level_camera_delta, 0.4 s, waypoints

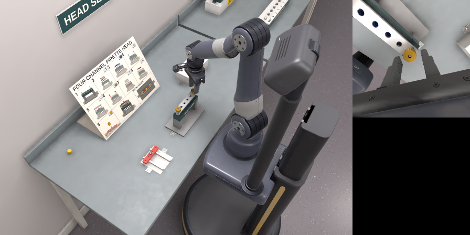R 88 1103 1018, 1 100 0, -44 0 90, 38. Base. Camera 1262, 0 79 61, 100 -1 0

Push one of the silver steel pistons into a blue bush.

R498491532500444500494 B500500500
